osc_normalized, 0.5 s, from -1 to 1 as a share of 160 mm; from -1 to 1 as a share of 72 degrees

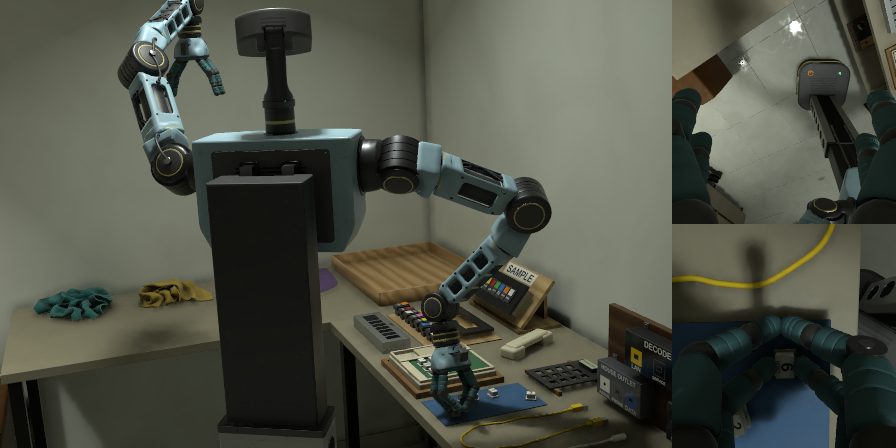R 130 -334 28, -32 -18 -93, -49 87 0, 0, tips 19 -9 128, 19 5 127, -19 14 130, -19 -13 131. L 470 346 710, 0 0 -100, 0 -100 0, 112, tips 19 66 131, 19 -66 131, -19 -66 131, -19 66 131. Base. Camera -1552 -482 836, 95 22 -22, 22 -97 -6

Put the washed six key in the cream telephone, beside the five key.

[0.006, 0.005, 0.112, -0.007, 0.002, -0.014, 0.96, 0.000, -0.019, 0.005, 0.000, 0.028, 0.011, 0.000, 0.027, 0.011, 0.000, -0.025, 0.011, 0.000, 0.000, 0.000, 0.000, 0.000, 0.000, -1.00, 0.000, 0.000, 0.000, 0.000, 0.000, 0.000, 0.000, 0.000, 0.000, 0.000, 0.000, 0.000, 0.000, 0.000, 0.000]
